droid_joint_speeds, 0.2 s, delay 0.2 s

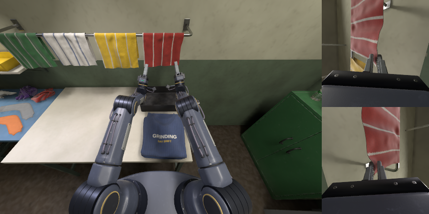R joints -18 82 -43 50 11 -82 -82, 789 -103 1190, 66 21 72, -74 0 67, 10. L joints -12 80 -26 50 -4 -84 -91, 785 98 1174, 65 -22 73, 74 0 -67, 10. Torso joints 568. Base. Head 0 49. Camera 53 0 1579, 66 0 -75, 0 -100 0

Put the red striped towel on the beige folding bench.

[0.00, 0.00, 0.00, 0.00, 0.00, 0.00, 0.00, 1.00, -0.01, -0.01, 0.00, 0.03, 0.00, -0.01, -0.01, 0.99, 0.000, 0.000, 0.000, 0.00, 0.00, 0.00]
